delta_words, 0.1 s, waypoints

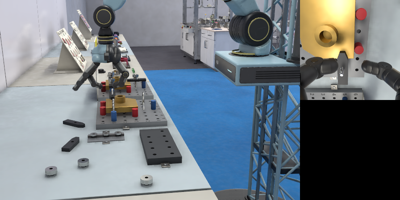R -172 321 1352, 0 100 -1, -100 0 -8, 39, tips 0 -32 157, 30 123 159, 0 30 160, -30 121 160. Base. Camera 427, 0 27 96, 100 1 0

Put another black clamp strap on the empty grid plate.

R left 19 up 4 near 85 cw 4 open 1t500499500i500501499m500501500r500502498 B500500500
